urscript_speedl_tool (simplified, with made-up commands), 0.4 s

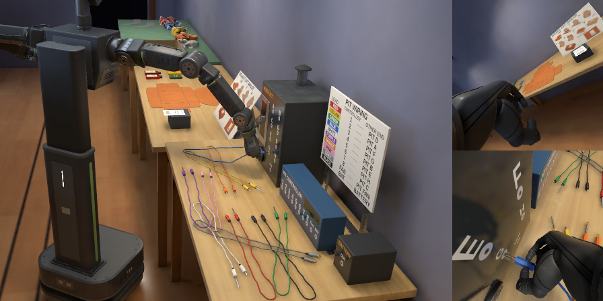R 195 897 1916, 33 73 60, 18 58 -80, 8, tips 13 23 90, 15 50 91, 5 38 53, -8 36 47, -19 35 42. L -865 746 2509, 25 94 24, -69 35 -64, 13, tips 14 -21 91, 14 -58 91, 5 -37 62, -9 -34 56, -18 -33 50. Base. Camera 994, 2 42 91, 100 -5 0

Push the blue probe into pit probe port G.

right: speedl(in_tool([-0.016, -0.002, -0.007, 0.00, 0.03, -0.01]), a=5)
right: rq_move(226)
right: set_thumb([0.002, 0.007, 0.000])
right: set_index([-0.002, 0.008, 0.000])
right: set_middle([0.000, 0.000, 0.014])
right: set_ring([0.000, -0.003, 0.008])
right: set_little([0.001, -0.004, 0.010])
left: speedl(in_tool([0.000, 0.001, 0.000, 0.00, 0.00, 0.00]), a=5)
left: rq_move(213)
left: set_thumb([0.000, 0.000, 0.000])
left: set_index([0.000, 0.000, 0.000])
left: set_middle([0.000, 0.000, 0.000])
left: set_ring([0.000, 0.000, 0.000])
left: set_little([0.000, 0.000, 0.000])
set_base([0.000, 0.000, 0.000])
